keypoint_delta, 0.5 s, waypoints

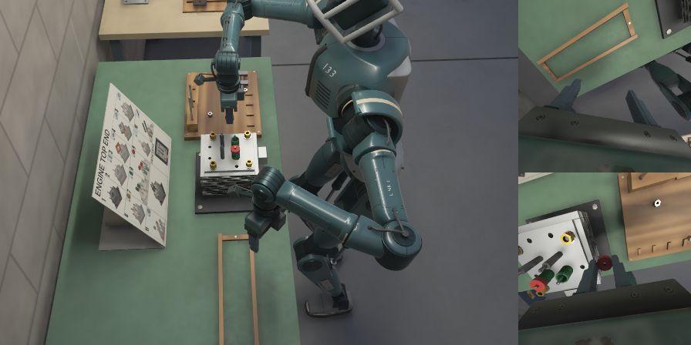R -81 1216 1175, -1 100 0, -6 0 100, 26. L 25 1170 727, 0 100 1, 61 0 79, 82. Base. Camera 1382, 1 79 62, 100 -1 0

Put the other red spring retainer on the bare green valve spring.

R516450422501500503502501492 L500500500500501500501501499 B500500500
